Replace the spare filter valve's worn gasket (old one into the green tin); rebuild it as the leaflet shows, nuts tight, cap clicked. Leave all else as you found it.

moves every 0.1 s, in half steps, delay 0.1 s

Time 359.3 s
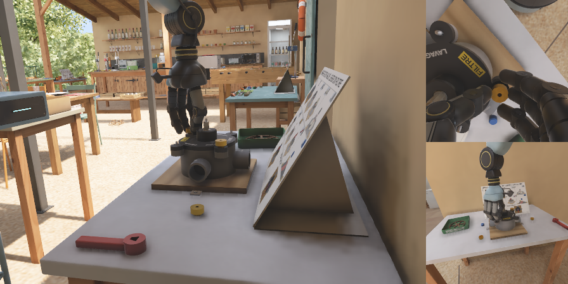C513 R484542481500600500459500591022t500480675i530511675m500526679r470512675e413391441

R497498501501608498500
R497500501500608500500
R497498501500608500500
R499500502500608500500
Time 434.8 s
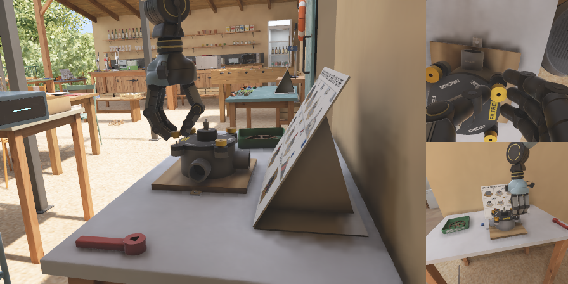C513 R476539452500600500402500518022t500479675i530517677m500524679r470516676e402389414

R500502500
Rt500505499i500499500m500489497
hold
hold
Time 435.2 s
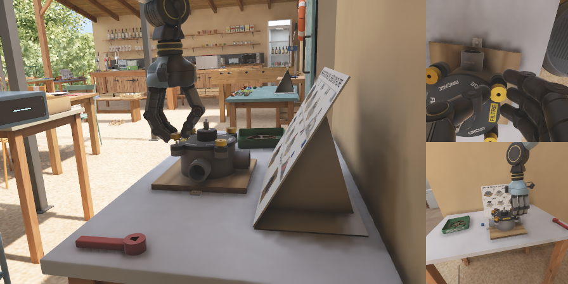C513 R476539452500600500402500518022t500478676i530517677m500524679r470516676e402389414

R500500500
R500502500
R498506499
R498508499
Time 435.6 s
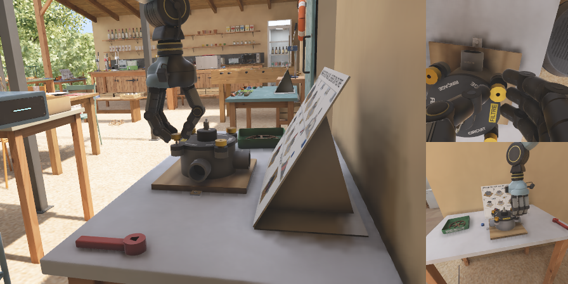C513 R476540452500600500402500518022t500478676i530516677m500523679r470516676e403389414

R500508500
R500508500
R500508500
R500508500
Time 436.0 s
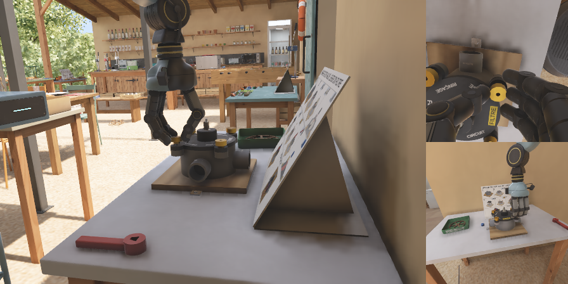C513 R476541452500600500402500518022t500478676i530516677m500523679r470516676e403390414

R501506503
R500498500
R500498500
hold
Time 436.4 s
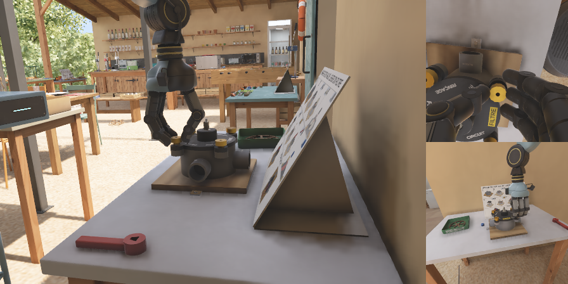C513 R476541452500600500402500518022t500477676i530516677m500523679r470516676e404390413

hold
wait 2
R502500501500542500500t500508497i500499499m500489496r500499500
R503500499500584500500t500512496i500497499m500487496r500497500
R501500498500608500500
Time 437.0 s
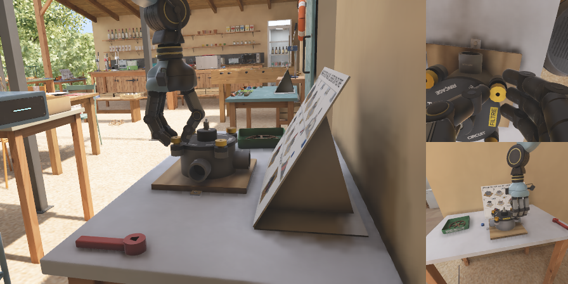C513 R476542452500600500404500526022t500477676i530516677m500523679r470516676e404390415

R501500498500610500500t500512496r500497499
R499500497501610498500i500498499m500486495
R498500499501608498500m500485495
R498500499500608500500
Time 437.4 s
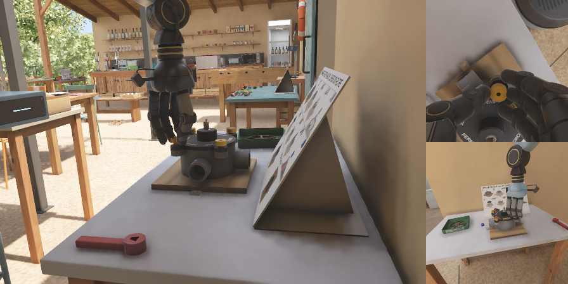C513 R476542451500600500448500586022t500479676i530513676m500524679r470513676e403386425

R500500500500608500500
R499498502500610500500
R499498502500610500500
R500500500500608500500
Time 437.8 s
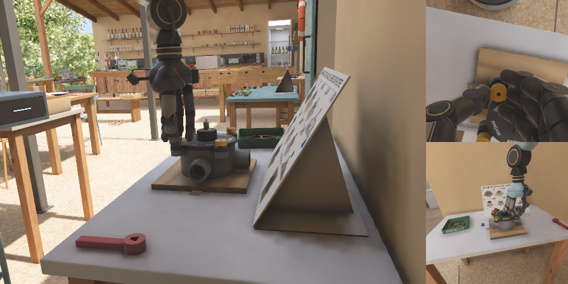C513 R476542451500600500522500598022t500479676i530512676m500524679r470513676e402384434

R500500500500608500500
R499500502500608500500
R501500503500608500500
R501500503500608500500
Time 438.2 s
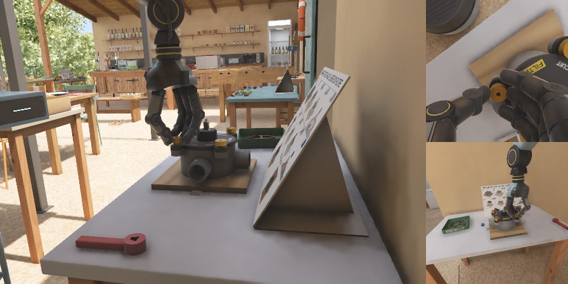C513 R475542452500600500583500555022t500479676i530512676m500524679r470513676e402383443

R502500501500610500500
R502500501500610500500
R502500501500608500500
R502500501500608500500
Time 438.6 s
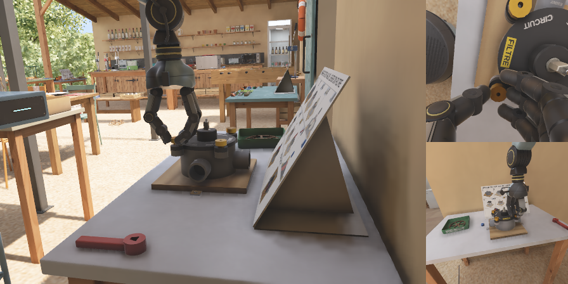C513 R475542452500600500596500473022t500479676i530512676m500524679r470513676e402383455

R502500501500608500500
R502500501500608500500
R502500501500608500500
R502500501500608500500e501508554
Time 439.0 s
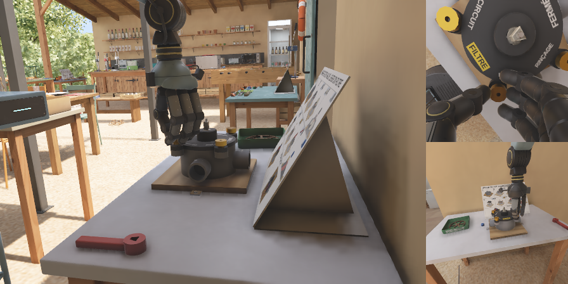C513 R476542452500600500559500419022t500479676i530512676m500524679r470513676e402383461

R503500499500608500500
R503500499500608500500
R503500499501610498500
R501500498501610498500
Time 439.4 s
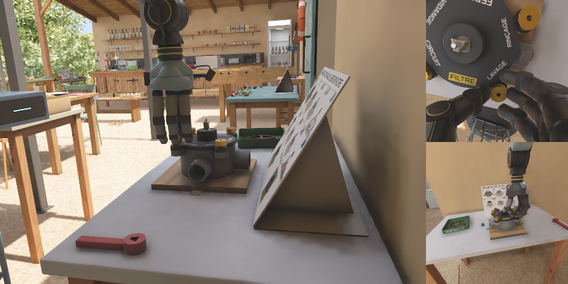C513 R476542452500600500487500401022t500479676i530512676m500524679r470513676e402385471

R501500498500608500500
R501500498500608500500
R501500498500608500500
R501500498500608500500
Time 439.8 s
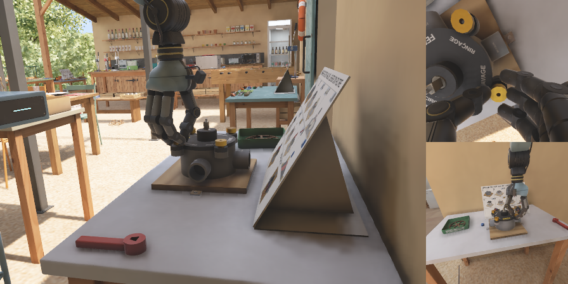C513 R476542452500600500421500438022t500479676i530512676m500524679r470513676e403388481

R501500498500584500500
R500500500500544500500
hold
hold
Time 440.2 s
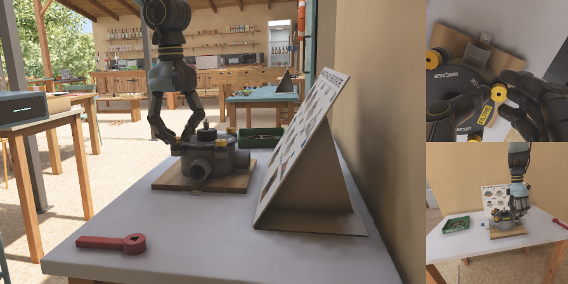C513 R476542452500600500400500491022t500479676i530512676m500524679r470513676e403391490

Rt500508497m500488496
R500500500500492500500t500503499m500496499
R500500500500458500500t500499500m500501500
R499500502500420500500i500501500r500501500
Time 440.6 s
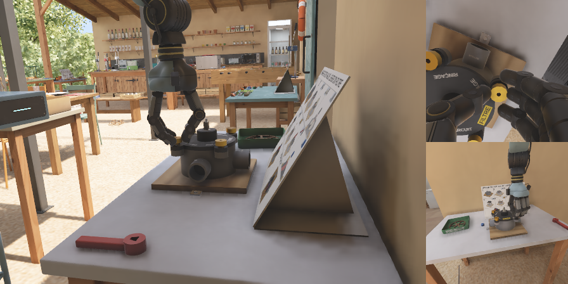C513 R476542452500600499401500489022t500479676i530512676m500525679r470513676e403391490

R499500502500396500500t500499500i500502500r500502500
R499500502500392500500t500499500m500501500
R497500501500392500500t500497500i500504500m500502500r500504500
R497498501500392500500t500493500i500509501m500506499r500509501
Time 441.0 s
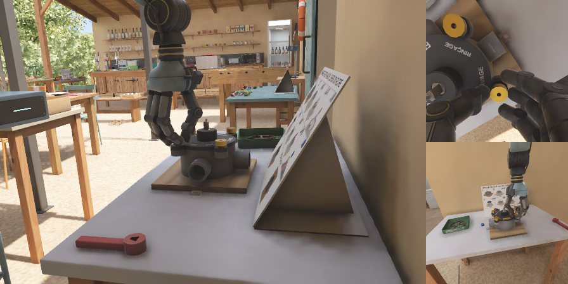C513 R476542452500600499427499432026t500477676i530514676m500527679r470514676e403388480

R497498501500390500500i500511502m500505499r500511502
R498500499500392500500i500509502m500502500r500509502
R498500499500392500500i500506502m500499500r500506502
R498500499500392500500m500497500r500503501
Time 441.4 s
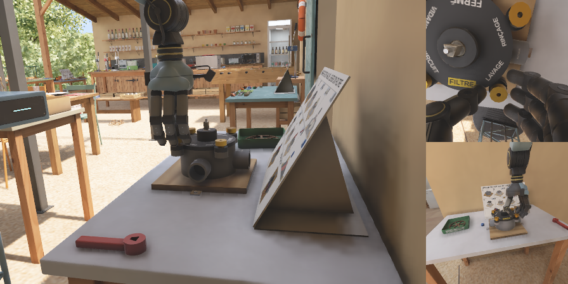C513 R476542452500600499494499400037t500471676i530524677m500531678r470524677e402385470

R498498499500392500500m500497500
R498498499500392500500i500501500r500501500
R497500498500392500500
R497500498500392500500
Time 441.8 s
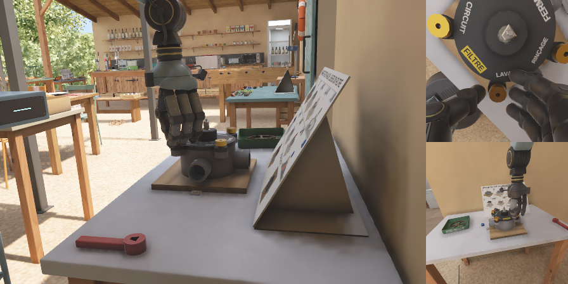C513 R476542452500600499565499424035t500470676i530527678m500528678r470527678e402383461

R499500497499392502500
R499500497499392502500
R499502497500392500500
R499500497500392500500e500502461
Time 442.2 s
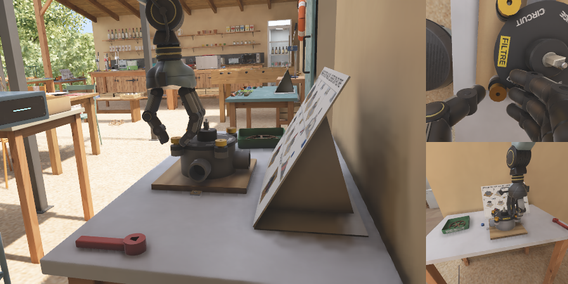C513 R475542452500600499600500490034t500470676i530527678m500528678r470527678e402383452

R502500497500392500500
R503500499499392502500
R501500498499392502500
R501500498500392500500
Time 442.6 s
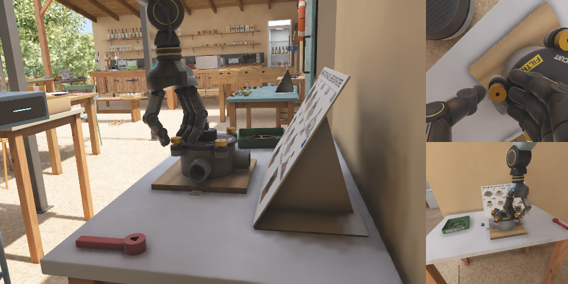C513 R476542452500600500579500562034t500470676i530527678m500528678r470527678e402383443

R501500498500392500500
R501500498500392500500
R503500499500392500500
R502500501500392500500
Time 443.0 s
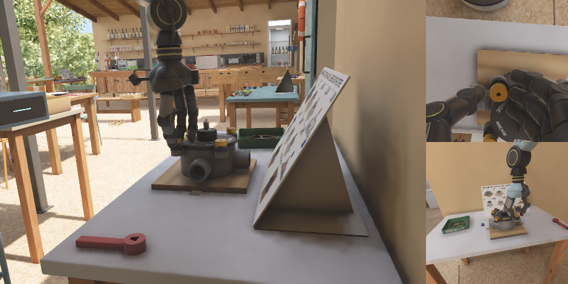C513 R476542451500600500514500599034t500470676i530527678m500528678r470527678e403385434

R503502499500392500500
R502500501500392500500
R502500501500392500500
R502500501498392499500
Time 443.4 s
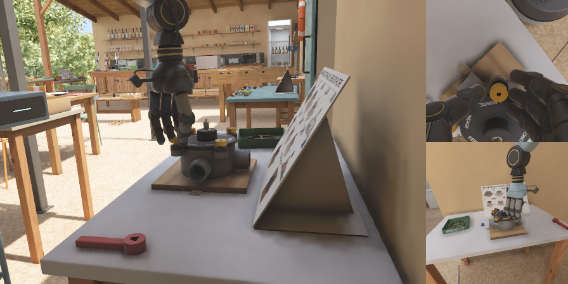C513 R476542451500600500442500581034t500470676i530527678m500528678r470527678e403387423

R502500501498392499500
R499502502500414500500
R500502500499456502500
R500500500500488500500
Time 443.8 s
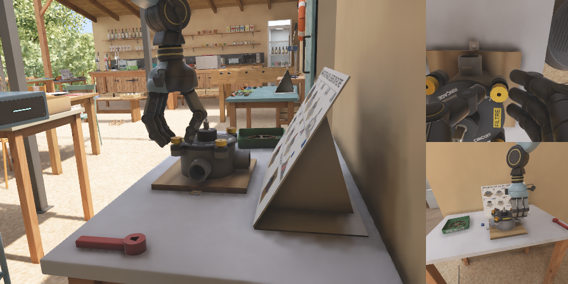C513 R477542452500600500403501523034t500470676i530527678m500528678r470527678e404391413

hold
hold
R500500500500502500500t500502500i500498500m500497500r500498500
R502500501500504500500t500506500i500495500m500494500r500495500
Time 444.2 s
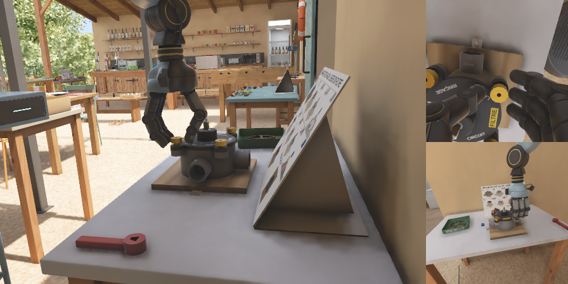C513 R477542452500600500401501517034t500470676i530527678m500528678r470527678e404391413

R500500500500504500500t500509500i500491500m500491500r500491500
R500500500500504500500t500506500i500495500m500499500r500495500
R500500500500504500500t500506500i500495500m500500499r500495500
R503500499500512500500t500502499i500499499m500495498r500499499
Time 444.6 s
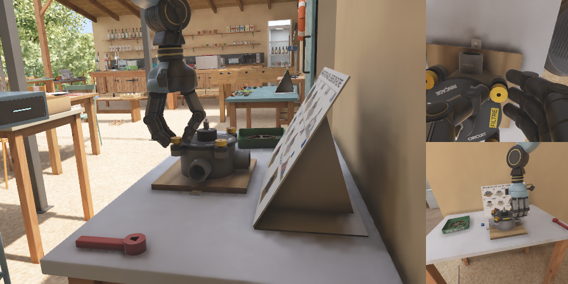C513 R476542452500600500402500519025t500477676i530520678m500525679r470521678e404391413

R501500498500542500500t500506498i500497499m500491498r500497499
R499500497500578500500t500511495i500495498m500488497r500495498
R498498499500600500500t500512495i500495498m500488497r500495498
R499498497500608500500i500495499m500488497r500495499
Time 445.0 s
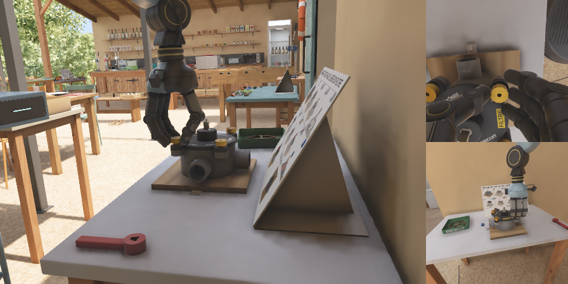C513 R477542451500600499411500546023t500480676i530517677m500525679r470518677e404390417

R497498498501608498500m500487497
R497498498501608498500
R497498501500608500500t500511496m500486496
R497498501500610500500
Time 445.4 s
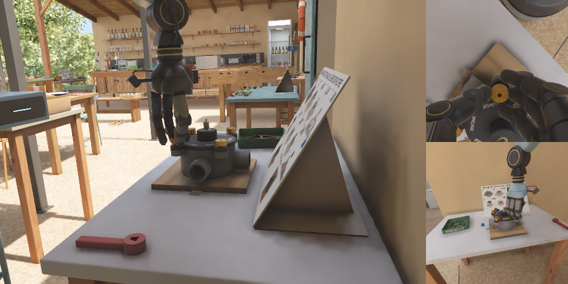C513 R476542451500600500467500594022t500481675i530513676m500526679r470513676e403386427

R497498501500610500500
R497498501500608500500
R499498502500608500500e498490555
R499498502500608500500
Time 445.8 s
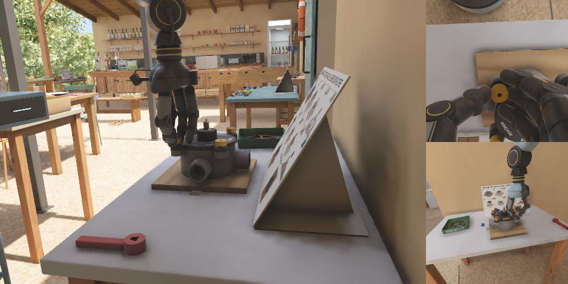C513 R475542451500600500542500591022t500480675i530512676m500525679r470513676e403384436

R498498503500608500500
R501498503500608500500
R501498503500608500500
R501498503500608500500
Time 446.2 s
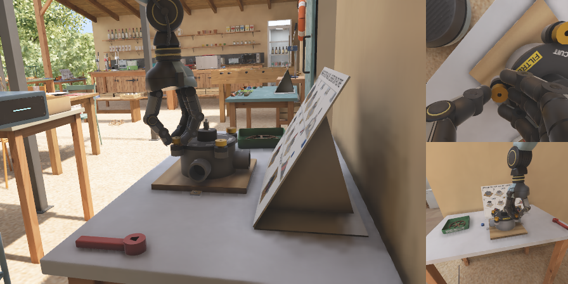C513 R475542452500600500593500537022t500480675i530512676m500525679r470513676e402383446

R501498503500608500500
R501500503500610500500
R503500502500610500500
R503498502500608500500
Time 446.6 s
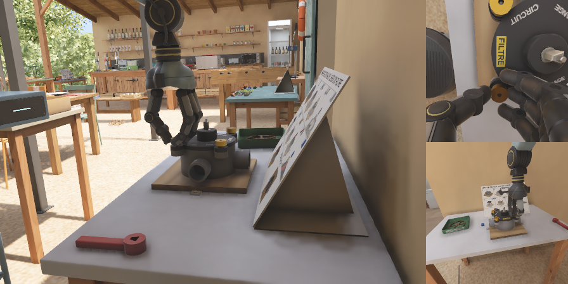C513 R475543452500600500592500462022t500480675i530512676m500525679r470513676e402383455

R503498502500608500500
R503500499500608500500
R503500499500608500500
R503498499500608500500
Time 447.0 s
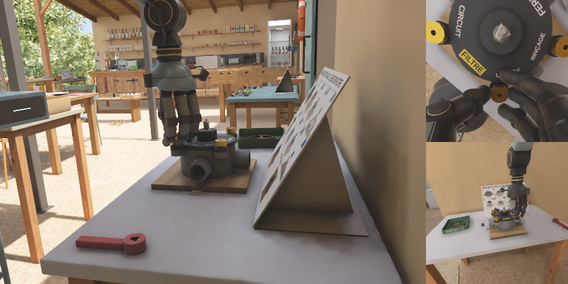C513 R475543453500600500540500408022t500480675i530512676m500525679r470513676e402384464

R503498499500608500500
R503500499500608500500
R504500498500608500500
R502498497500608500500
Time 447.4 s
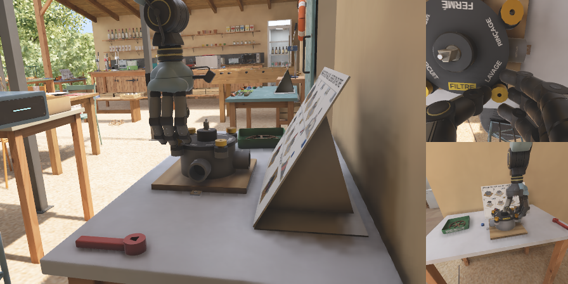C513 R476543453500600500466500406022t500480675i530512676m500525679r470513676e403386474

R502500497500610500500
R502500497500610500500e500520558
R499500497501608498500
R499498497501580498500
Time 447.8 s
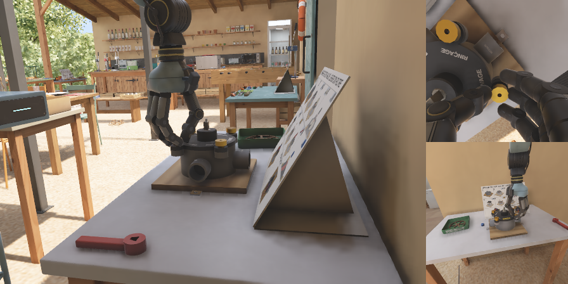C513 R477543452500600500410500456022t500480675i530512676m500525679r470513676e403389484

R498498499500540500500
hold
hold
Rt500511496i500499500r500499500
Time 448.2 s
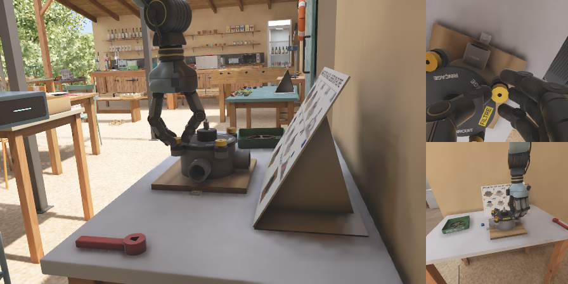C513 R477543452500600500400500492022t500481675i530512676m500526679r470513676e403391490

Rt500505498m500493498
R497500501500490500500t500499500i500501500m500500501r500501500
R497500501500456500500m500501500
R497498501500420500500i500502500r500502500
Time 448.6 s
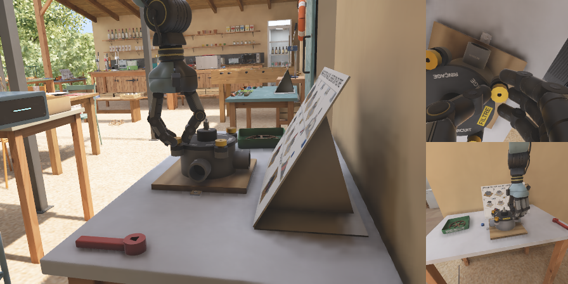C513 R477543452500600500401500486024t500479676i530512676m500526680r470512676e403391490

R497498501500398500500t500500499i500502500m500501499r500502500
R497498501500392500500t500499499i500502500m500502499r500502500
R497500501500392500500t500496500i500507501m500505500r500507501
R497500501500392500500t500492500i500511501m500505500r500511501
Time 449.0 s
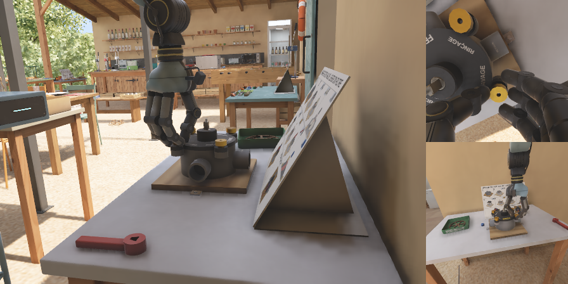C513 R476543452500600500434500425028t500477675i530515676m500528679r470515676e403388480

R497498501500392500500t500491500i500511501m500502499r500511501
R497498501500392500500t500495500m500499499
R498498499500392500500i500504501m500498500r500504501
R498500499500392500500t500501500m500497500
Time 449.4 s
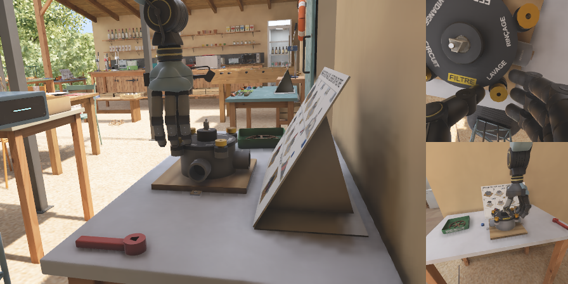C513 R476542453500600500504500400038t500469675i530526677m500530678r470526677e402385470

R498500499500392500500
R498500499500392500500i500501500
R499498497500392500500
R499498497500392500500
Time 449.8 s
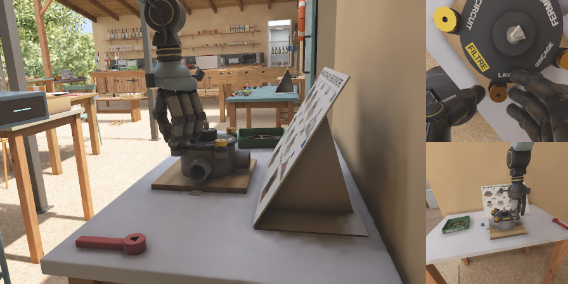C513 R475543452500600500572500430035t500470675i530527678m500528678r470527678e402383461

R499500497500392500500
R499500497500392500500
R499500497499392502500
R499500497499392502500
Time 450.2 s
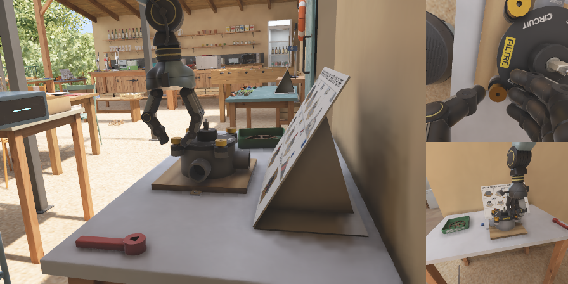C513 R475542452500600500600500499034t500470675i530528678m500528678r470527678e402383451

R499500497500392500500e502502462
R501500498500392500500
R501500498500392500500
R501500498499392502500
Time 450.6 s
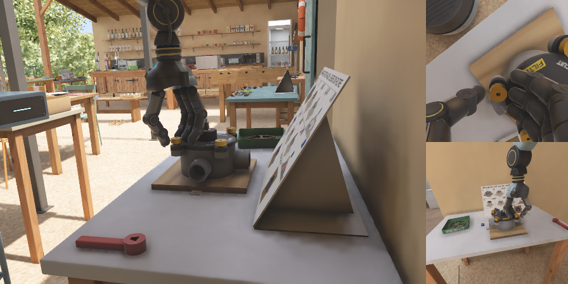C513 R475542452500600500572500569034t500470675i530528678m500528678r470527678e402383443

R502500497500392500500
R503500499500392500500
R503500499500392500500
R502500501500392500500
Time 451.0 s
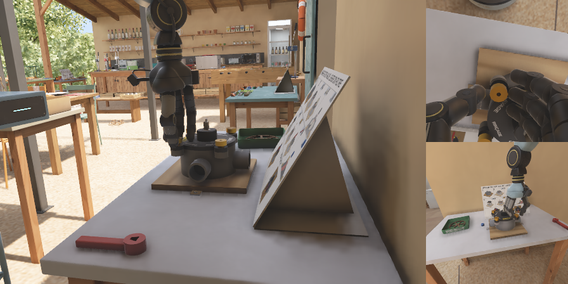C513 R476542451500600500505500600034t500470675i530528678m500528678r470527678e403385434

R502500501500392500500
R502500501500392500500
R502500501500392500500
R500500500500392500500
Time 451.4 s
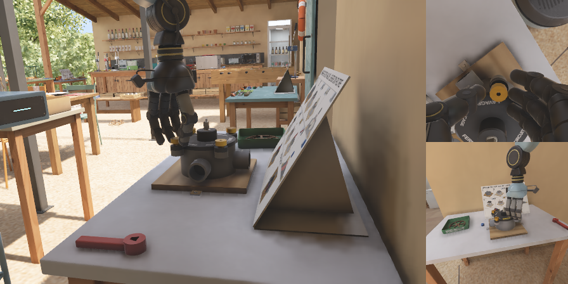C513 R476542452500600500434500575034t500470675i530528678m500528678r470527678e404387424

R500500500498392499500
R501502503500414500500
R501500503500454500500
hold
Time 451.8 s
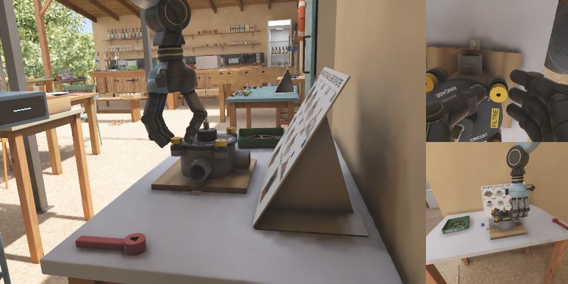C513 R476542452500600500402500519034t500470675i530528678m500528678r470527678e404391414

hold
hold
R501500498500504500500t500501500i500499500m500498500r500498500
Rt500504500i500495500m500494500r500495500
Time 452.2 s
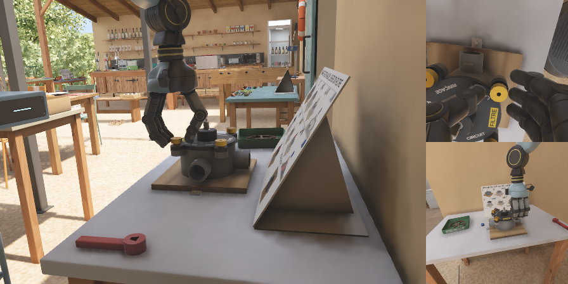C513 R477542452500600500401500517034t500470675i530528678m500528678r470527678e404391413

R501500498500504500500t500508500i500492500m500491500r500492500
R500500500500504500500t500510500i500490500m500500499r500495500
R500500500500504500500t500504500i500495500m500501499r500495500
R503500499500510500500t500504500i500495500r500495500
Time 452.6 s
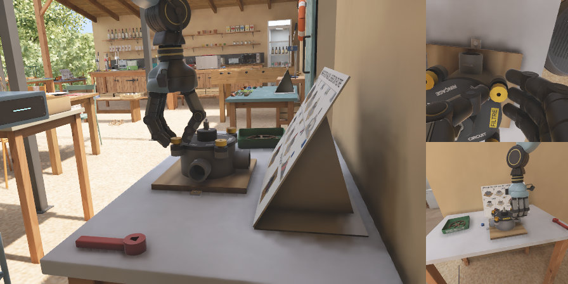C513 R477542452500600500402500520025t500478676i530519678m500526679r470521678e404391413

R501500498500542500500t500502499i500499499m500494499r500498499
R499500497500578500500t500508497i500497498m500491498r500497498
R498500499500602500500t500511495i500496498m500489498r500496498
R498500499500608500500
